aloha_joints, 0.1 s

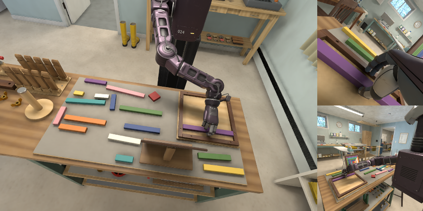R joints 73 -7 -96 64 22 -70 89, 602 149 44, 27 0 -96, 96 -1 27, 32, tips 12 17 105, 20 62 106, 5 61 105, -8 35 54, -18 33 49. Torso joints 648. Base. Camera 957 -102 665, -59 1 -81, -11 99 9
[1.268, -0.121, -1.672, 1.111, 0.382, -1.229, 1.546, 0.40, 0.012, 0.017, 0.105, 0.020, 0.062, 0.106, 0.005, 0.061, 0.105, -0.008, 0.035, 0.054, -0.018, 0.033, 0.049, 0.648, 0.000, 0.000, 0.000]

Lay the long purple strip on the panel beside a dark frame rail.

[1.267, -0.152, -1.662, 0.999, 0.387, -1.156, 1.502, 0.40, 0.012, 0.016, 0.105, 0.020, 0.062, 0.106, 0.005, 0.061, 0.105, -0.008, 0.034, 0.055, -0.018, 0.033, 0.049, 0.648, 0.000, 0.000, 0.000]
